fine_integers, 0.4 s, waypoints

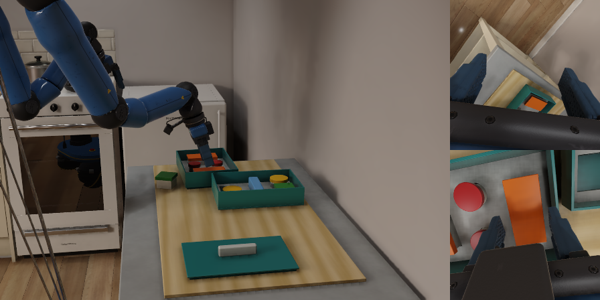R 620 -103 91, 25 -13 -96, -46 -89 0, 59. L 497 299 266, 35 7 -93, 93 4 35, 94. Base. Camera -407 -1474 627, 60 75 -28, 78 -63 -1
62020,-10317,9079,29548,-7176,4275,5912,49652,29922,26584,19977,21011,4420,9400,0,0,0

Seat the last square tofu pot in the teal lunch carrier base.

50280,385,11435,30479,-6591,1572,7612,49630,29913,26596,19976,21009,4422,9400,-3,-13,0
